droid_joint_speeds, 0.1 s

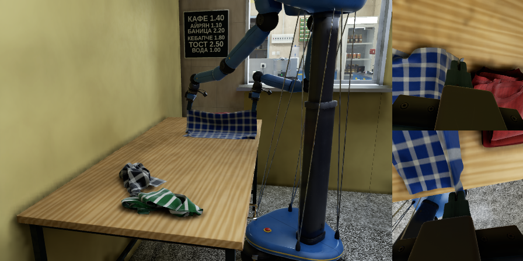R joints -29 -2 107 1 -98 -11, 397 -38 960, 9 6 -99, 64 -77 1, 3. L joints 3 44 35 0 -58 37, 742 253 961, 35 2 -94, 60 -77 21, 2. Torso joints 837. Base. Camera -1078 1521 1359, 78 -57 -25, -59 -81 -2

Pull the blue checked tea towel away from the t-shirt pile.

[0.03, 0.03, -0.10, -0.03, 0.01, -0.05, 0.99, -0.02, 0.11, -0.28, -0.01, 0.19, 0.02, 1.00, 0.000, 0.000, 0.000, 0.00]
